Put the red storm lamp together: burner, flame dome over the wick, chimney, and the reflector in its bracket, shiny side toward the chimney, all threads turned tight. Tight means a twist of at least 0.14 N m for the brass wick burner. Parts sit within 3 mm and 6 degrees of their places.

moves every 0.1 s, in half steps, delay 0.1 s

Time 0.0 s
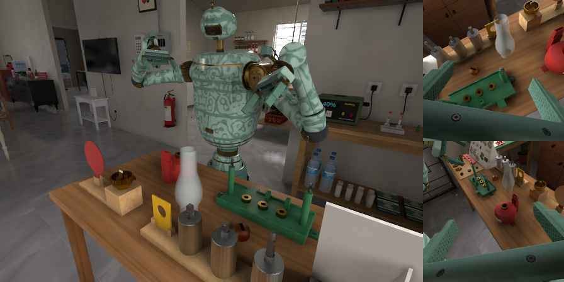C520 R446509485543543421413495450110e390528577 L529532397442565450465536586110e595559437

hold
B502501504
B506505515
B512510530
R502500495 L502502495 B518514544
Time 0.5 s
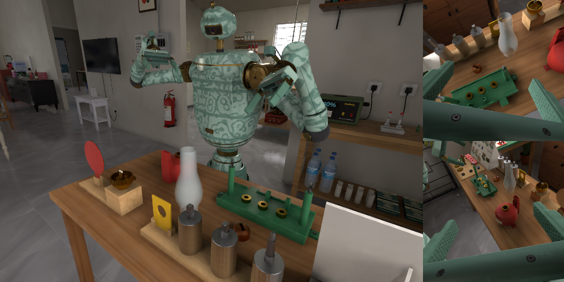C520 R448509478546543423416495446110e388528567 L535532395445564447461536585110e599559437

B522518555
L500500500 B524521561
B525521563
B524521563
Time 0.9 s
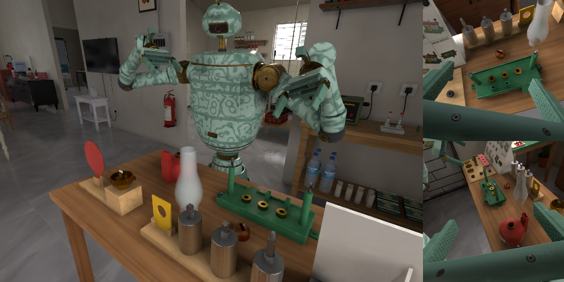C520 R459509452559543432426495433110e385528530 L560532385455565438447536577110e615558439

B522519556
B519515546
B514511534
B508506520
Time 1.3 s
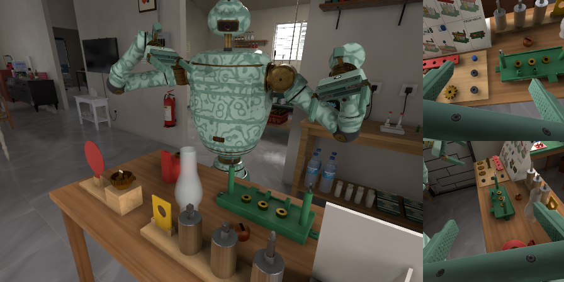C520 R472509433568544441437495423110e387528501 L580532381464565433436536569110e628559442

hold
hold
hold
hold
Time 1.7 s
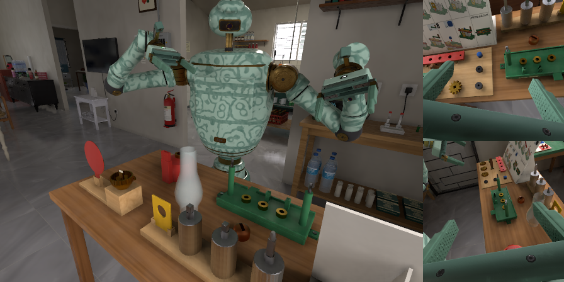C520 R473509433569543442438495422110e387528498 L582532382465565432436536568110e629558443

hold
hold
hold
R500500500
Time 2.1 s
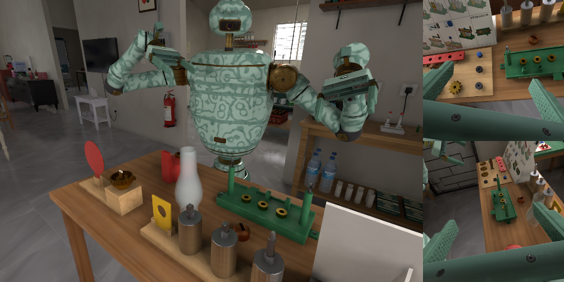C520 R473509432569543442437495422110e387528498 L582532382465565432436536568110e629558443

R501504492504500500500
R500512478512500499500
R503522462522500498500e509490467
R503534447530502499500e514484455
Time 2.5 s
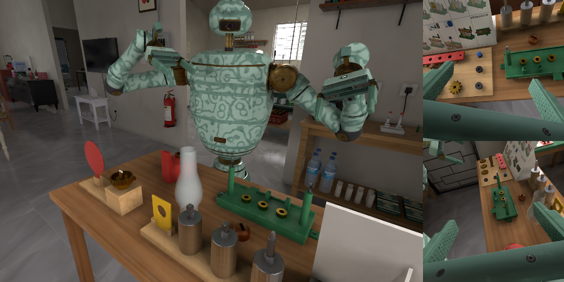C520 R473512428569548446438502422110e388527494 L582532382465565432436536568110e629558443

R506548435538504503500e519478444
R508564429545504506500e526472435
R505580425549506512500e534464431
R501594426552510519500e540458428
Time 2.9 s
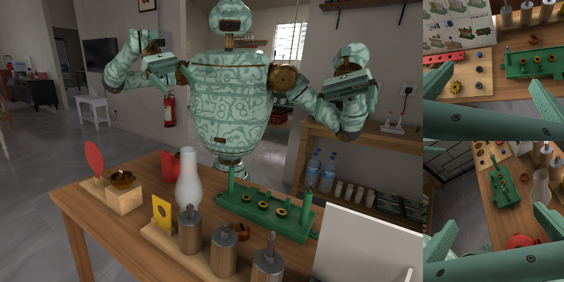C520 R475526413566566463435524428110e394522481 L582532382465565432436536568110e629558443

R492602430553514525500e544450430
R476604436551518531500e548444433
R456596440548524538500e553438439
R437582447540528543500e555438447
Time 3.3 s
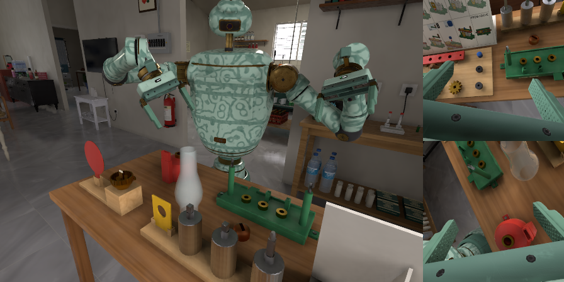C520 R470547399545588485421532448110e404511467 L582532382465565432436536568110e629558443

R422562455532528543500e554438457
R414538462526530542500e553444463
R415516468518530541500e548450472
R423500473511526535500e542454480
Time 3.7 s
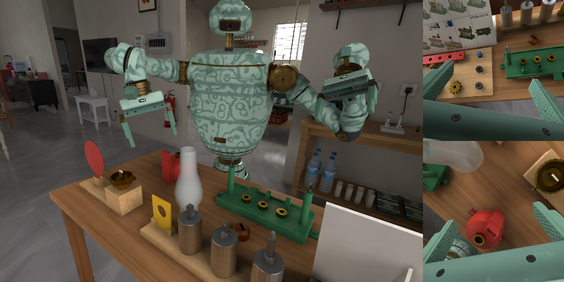C520 R452557390515599498405514472110e415499459 L582532382465565432436536568110e629558443

R436490480507520528500e535464485
R455488486504514520500e525476492
R475494494501508512500
R490496499
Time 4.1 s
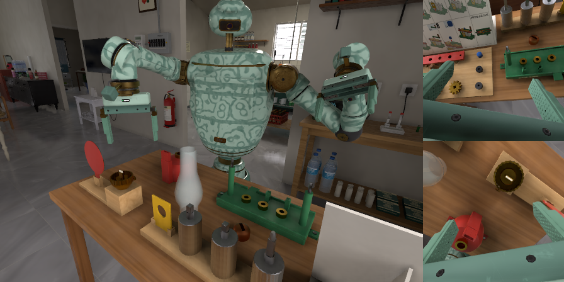C520 R442555387500600500401500483110e421494456 L582532382465565432436536568110e629558443

hold
hold
hold
hold
R491518487500504500493
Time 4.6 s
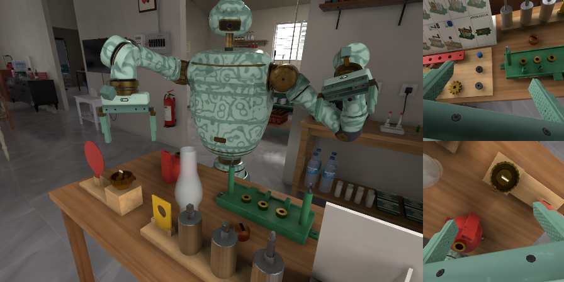C520 R442555387500600500401500483110e421494457 L582532382465565432436536568110e629559443

R481540472500510500481
R476560460500514500500
R474570458500514500489
R481572470500510500500
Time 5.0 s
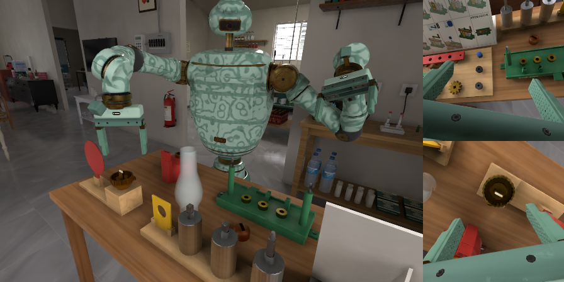C520 R437566380500600501400500492080e427503451 L582532382465565432436536568110e629558443

R489568485498506500496
R495558494
R498544498
R500524500
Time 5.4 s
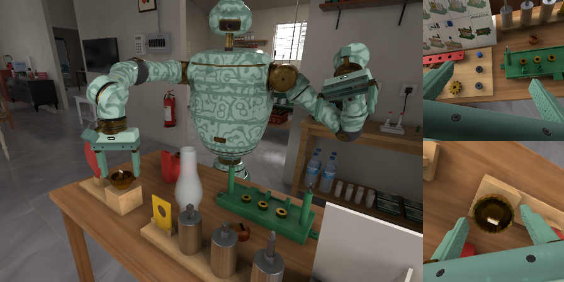C520 R436579378500600500400500494076e429512449 L582532382465565432436536568110e629558443

hold
R500498500
hold
hold
hold
